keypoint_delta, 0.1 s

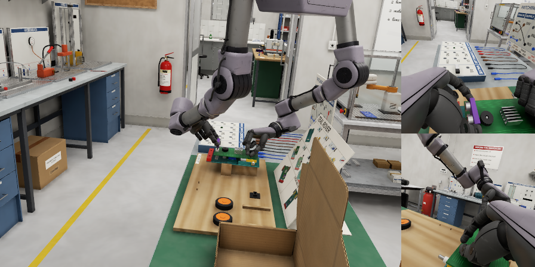R 219 489 1272, -39 79 -48, -90 -43 1, 0, tips 16 40 123, 21 56 125, 5 43 74, -11 40 66, -27 38 59. L 89 466 1324, 64 76 -7, -1 -8 -100, 26, tips 15 -18 124, 23 -73 126, 5 -45 63, -12 -43 56, -28 -40 51. Base. Camera 597, 2 31 95, 100 -6 0

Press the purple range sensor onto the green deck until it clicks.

R500501500504502500496499500t497494502i500500500m500500500r500501499l500500499 L497503500504497515504494484t504478495i498522494r500500500l500500500 B500500500
